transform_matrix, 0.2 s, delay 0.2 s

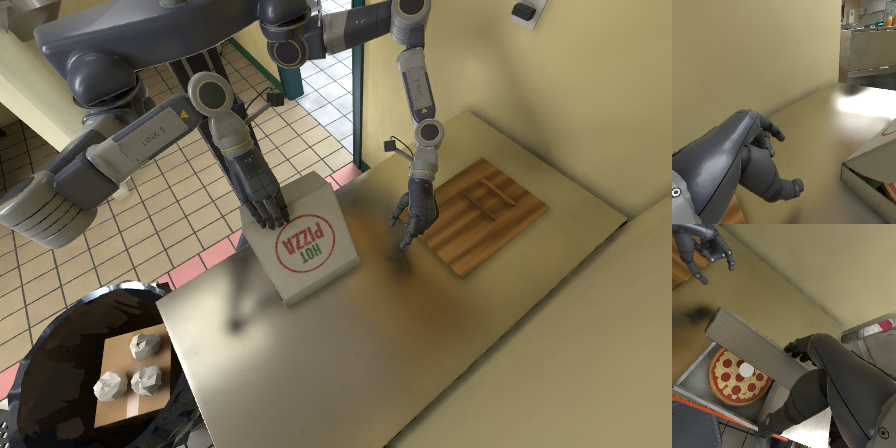R 394 -57 1131, -17 1 -98, 98 -7 -18, 96, tips 15 -12 123, 22 106 124, 4 107 125, -13 107 122, -27 101 104. L 589 156 1013, 5 -56 -83, -89 36 -29, 40, tips 15 -9 124, 15 -84 125, 6 -44 74, -10 -40 66, -22 -39 59. Base. Camera 805 -145 1666, -44 26 -86, 59 80 -6
right matrix: 0.075 0.982 -0.175 0.394 0.997 -0.074 0.010 -0.057 -0.003 -0.175 -0.985 1.131; gripper: 0.096; thumb: 0.015 -0.012 0.123; index: 0.022 0.106 0.124; middle: 0.004 0.107 0.125; ring: -0.013 0.107 0.122; little: -0.027 0.101 0.104
left matrix: -0.460 -0.887 0.045 0.589 -0.747 0.359 -0.560 0.156 0.480 -0.292 -0.827 1.013; gripper: 0.040; thumb: 0.015 -0.009 0.124; index: 0.015 -0.084 0.125; middle: 0.006 -0.044 0.074; ring: -0.010 -0.040 0.066; little: -0.022 -0.039 0.059
base: 0.000 0.000 0.000

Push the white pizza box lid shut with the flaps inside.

right matrix: 0.074 0.981 -0.177 0.373 0.997 -0.073 0.012 -0.051 -0.002 -0.177 -0.984 1.115; middle: 0.004 0.106 0.125; little: -0.028 0.104 0.102
left matrix: -0.392 -0.891 -0.230 0.569 -0.663 0.447 -0.600 0.142 0.638 -0.083 -0.766 0.981
